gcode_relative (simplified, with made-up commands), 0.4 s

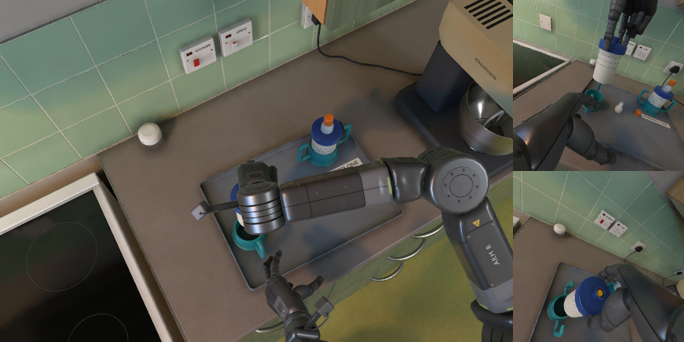R 569 -136 249, -1 -1 -100, 73 -68 0, 68, tips 14 7 125, 24 91 126, 6 89 126, -10 43 56, -22 41 51. L 417 -110 116, 13 -77 -62, -98 -17 0, 90, tips 15 6 124, 24 -99 125, 7 -99 125, -10 -40 66, -22 -39 60. Base. Camera 296 130 1137, 31 -32 -90, -77 -64 -3

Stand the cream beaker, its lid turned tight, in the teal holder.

T1 G91 G1 X5.3 Y2.9 Z-56.5 A-0.1 B0.2 C10.5 S52.3
T2 G91 G1 X-0.7 Y-0.5 Z0.2 A0.0 B0.0 C0.0 S89.3
